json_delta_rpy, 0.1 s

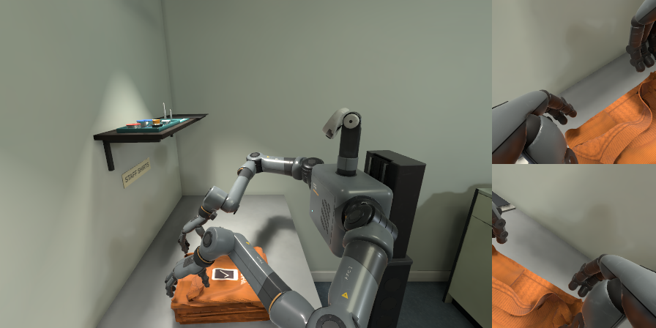R 605 -50 140, -7 13 -99, 100 -1 -7, 52, tips 17 13 124, 27 81 125, 6 81 124, -16 82 121. L 591 125 133, -1 -13 -99, -100 3 1, 90, tips 17 6 123, 28 -100 125, 6 -100 124, -17 -99 121. Base. Camera 429 732 722, -4 -95 -29, -100 5 -2

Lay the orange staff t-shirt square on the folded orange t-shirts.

{"right": {"position": {"x": 0.1, "y": 1.0, "z": -6.5}, "rotation": {"roll": 0.2, "pitch": -0.5, "yaw": 0.2}, "grip": 0.55}, "left": {"position": {"x": 0.2, "y": -1.2, "z": -6.0}}}
